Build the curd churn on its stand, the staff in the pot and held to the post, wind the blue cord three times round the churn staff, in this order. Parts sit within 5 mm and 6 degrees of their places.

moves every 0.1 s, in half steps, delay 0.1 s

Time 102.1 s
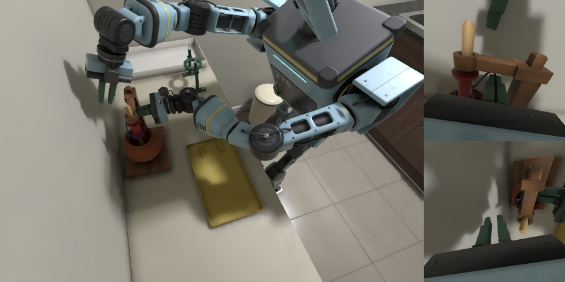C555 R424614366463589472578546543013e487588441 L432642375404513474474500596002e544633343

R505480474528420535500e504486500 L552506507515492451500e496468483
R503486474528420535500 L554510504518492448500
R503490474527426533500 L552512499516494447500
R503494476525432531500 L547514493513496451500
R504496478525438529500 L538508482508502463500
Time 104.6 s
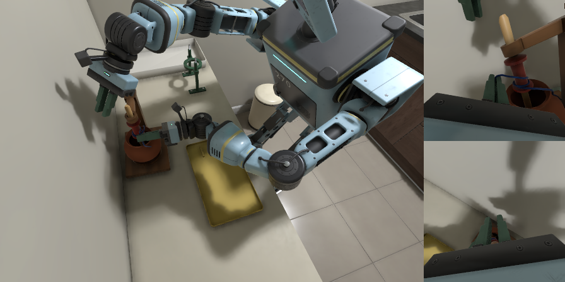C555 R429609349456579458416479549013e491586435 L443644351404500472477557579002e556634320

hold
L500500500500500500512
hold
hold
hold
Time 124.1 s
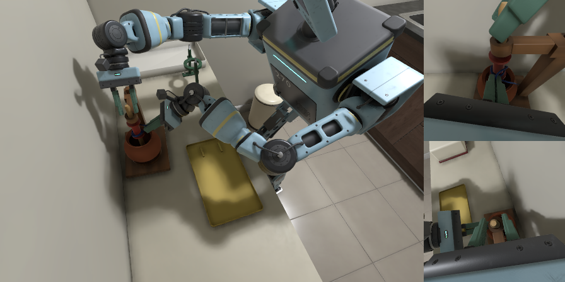C555 R440623362515580442403500475033e482600449 L447647364419553476483517597002e550631329

L505504494494504501500
L505502490492506503500
L501500488489508505500
L499500486489508505500
L499500486489508505500
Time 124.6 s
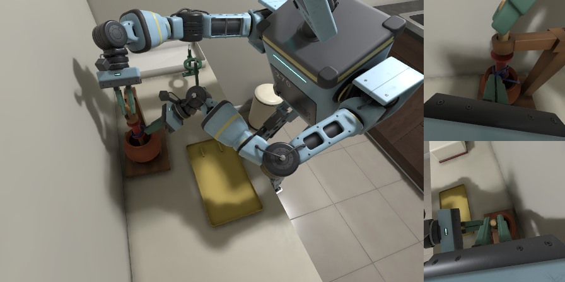C555 R440623362515580442403500475015e482600449 L447648362416550476487523596002e551632326

R500498500 L497500486489508505500
R500496500 L497500486489506505500
L496500485489506505500
R500496502502502500500 L495500487492506503500
R500498502502508500500 L497500490494504503500
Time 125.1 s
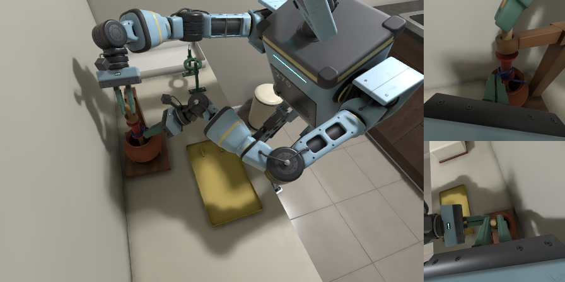C555 R440623362515580442403500475015e482600449 L447648358413543477491532594002e554632322

R498498500502514500500 L499500494
R498500500500524500500 L496502496500500502500
R500500500500530500500 L495502493500500504500
R500500502500534500500e490496537 L495502491500502504500
R498498500500534500500 L495502489500502504500
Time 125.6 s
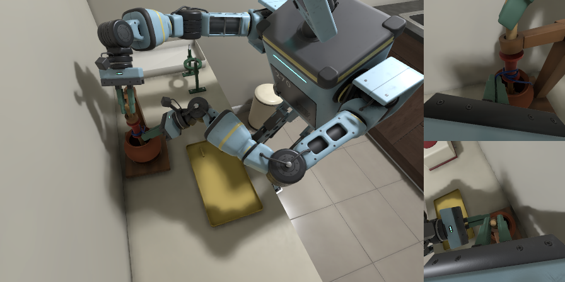C555 R439623362503581441400500496015e480600457 L446648356411540478492535594002e555633320

R498498500498536500500 L495500489500502504500
R498498500498536500500 L495500491
R498498502500536500500 L493502491500502504500
R498498502500536500500 L493502491
R498500502500536500500e501480508 L495502491500500504500
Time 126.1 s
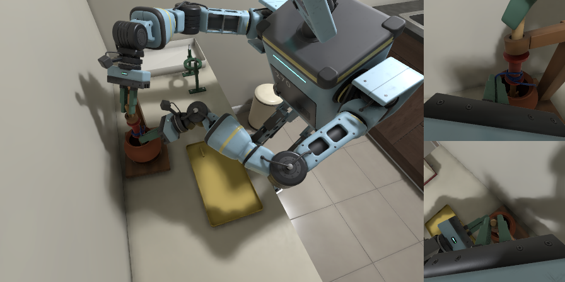C555 R439622362484581443403500526015e479598461 L444648353409537479493535594002e556633319

R498500502500538498500 L493500493500502504500
R500498500500538498500 L493502493
R500500500500536500500 L491504491502500502500
R500498500500534500500 L491504493504500500500
R498498502500532500500 L492502495506500501500
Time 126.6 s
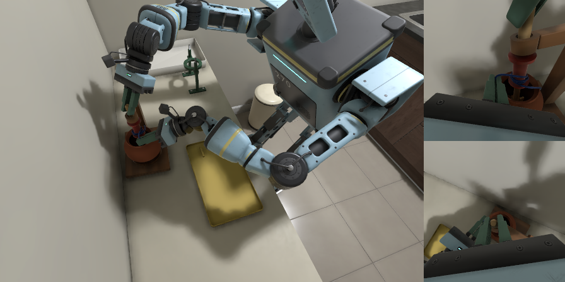C555 R438622363466581452418500557015e480594461 L442649351408535480493534594002e556634319

R500498500500528500500 L492500497506500501500
R500500500500520500500 L494502497506500501500
R500500500500510500500
hold
hold
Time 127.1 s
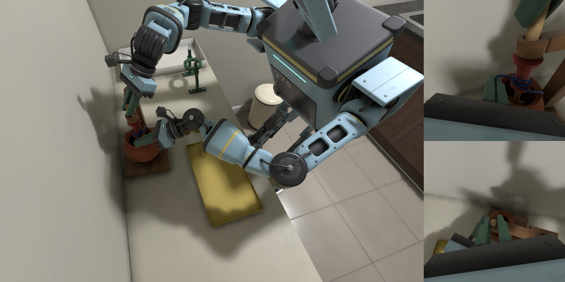C555 R438622363456581460433500574015e481592458 L440650350408535482493530595002e556634320

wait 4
R502500498
hold
hold
R500500500498508500500 L498502498502500500500
R498500500498516500500e505486492 L496502498504500500500
R496500500500524500500 L492502497506500499500
R496498500500530500500 L490502495506500499500
R498500502500534500500 L490502495508500501500
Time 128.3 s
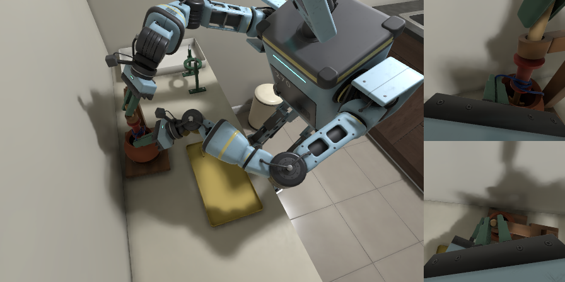C555 R438622363452580465441500581015e482590456 L439650350408536483493527596002e556634320

R498500502498536500500 L490504497508498501500
R498500502498538500500 L490504497508498499500
R498498502500536500500 L490502499508500499500
R500498502500536500500 L488502499510500499500
R500498502500536500500 L488504499510498501500
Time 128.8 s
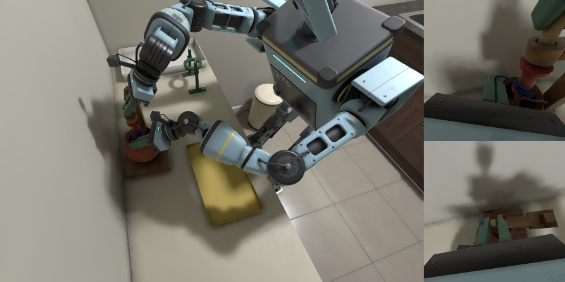C555 R437623364443581483471500596015e485588448 L436651349409538485492520598002e555634321

R500500502500538500500 L488504499510498501500
R500500502498538500500 L488504501512500499500
R500500502498536500500 L488502501512498499500
R500500500500536500500e529498455 L488502503510498499500
R500500500500534500500 L490504501510498499500
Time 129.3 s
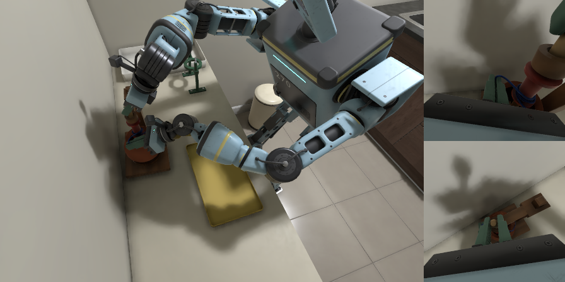C555 R437623364441581505509500600015e491588433 L433652349409539488490509599002e553634325

R502498500500532502500 L490504501510498499500
R502502500500528500500 L490504503510500499500
R502500500498522500500 L492502503508500501500
R502500500498512500500 L494500499504498500500
R500500498 L498502500
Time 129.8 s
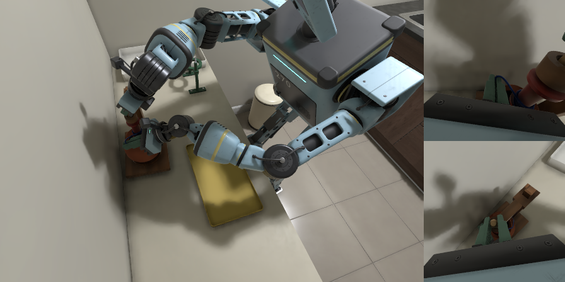C555 R437623365444581520534500594015e497589424 L430653349409541490490501599002e552634327

R500500498500500500500
R500500498
hold
hold
hold
R500502498
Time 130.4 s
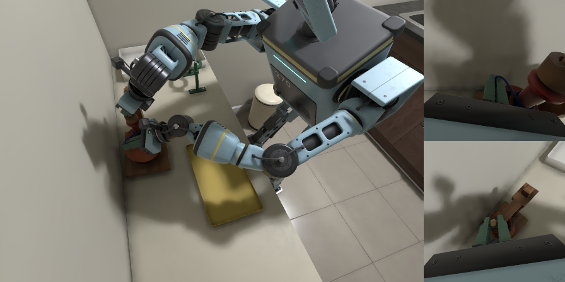C555 R437623365444580521535500594015e498590423 L430653349409541490489500599002e551634327

R500504498
R500504498
hold
hold
hold
R500500498498500500519
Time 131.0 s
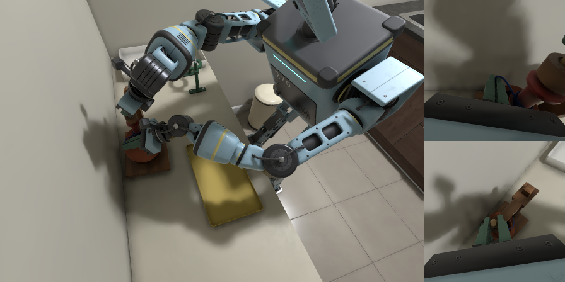C555 R437623365444580521535500594015e498590423 L430653349409541490489500599002e551634327

hold
hold
hold
hold
hold
R504492498
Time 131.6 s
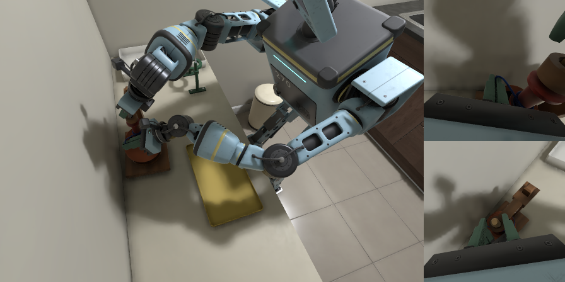C555 R437623365444581520535501594034e498590423 L430653349409541490489500599002e551634327

R508482499
R514466501496500496500
R519454506489498489500
R518448522476496475500
R514448540466494464500
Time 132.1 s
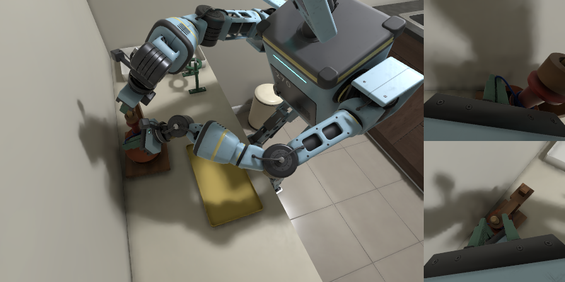C555 R440617365447583517535503594034e497586426 L430653349409541490489500599002e551634327

R510450561462494458500e448476609
R504460579466494456500e452488612
R496472592480494462500 L498500502500504500500
R490488599493492469500 L496502504500508500500
R485500605506492477500 L491506509500518500500
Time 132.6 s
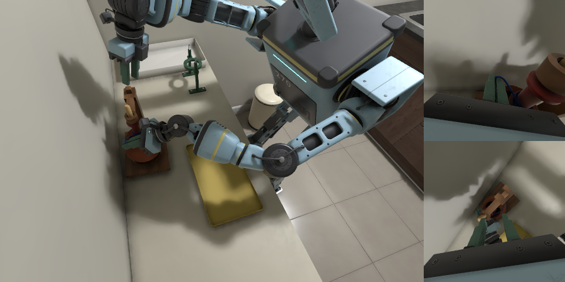C555 R442605382479597489533517593034e485581452 L430653350409541491490500599002e551634327

R481502607514494481500e490500553 L486506515500528500500
R482502599514494483500e497488546 L486506517500532500500
R485502587514494485500e502484540 L488506517500534498500
R490502559509496491500e501486526 L490504515500530500500
R495500532e500490516 L493502509500520500500
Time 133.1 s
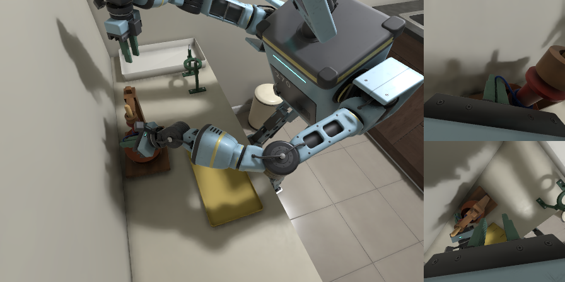C555 R438605409497600497528503596034e483581466 L427655354410541513514500599002e550629326

R499502510502500498500e502494504 L497504506500510500500
L500498502
hold
R500500500
hold
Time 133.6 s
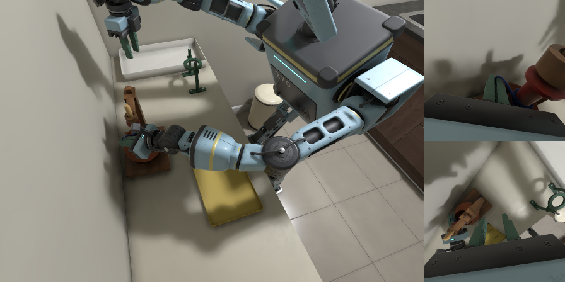C555 R437605413499600499528501596034e483579468 L426655355411541522524501597002e549626326

hold
L500500500502500500510
hold
L500500500500500500500
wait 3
L500500496
L499500492e498488496
